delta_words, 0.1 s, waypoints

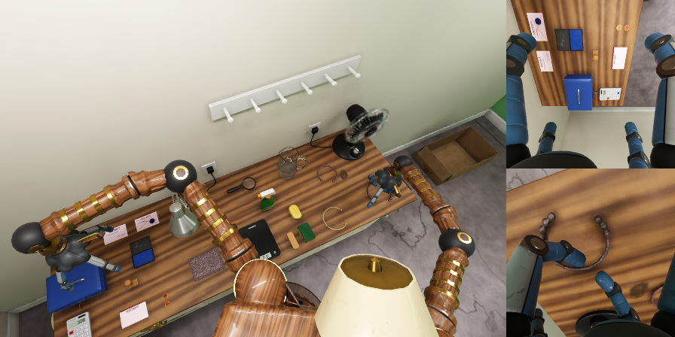R 708 1378 624, 0 100 0, -80 0 60, 28, tips 0 -24 163, 145 0 157, 0 24 163, -145 0 158. L -595 972 171, 0 100 0, 93 0 -36, 195, tips 0 110 179, 110 0 179, 0 -110 179, -110 0 179. Camera 2357, -1 88 48, 100 1 0

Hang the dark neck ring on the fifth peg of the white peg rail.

R down 8 ccw 1t500499501i500500500m500500500r500500500 L down 8 tipaway 0
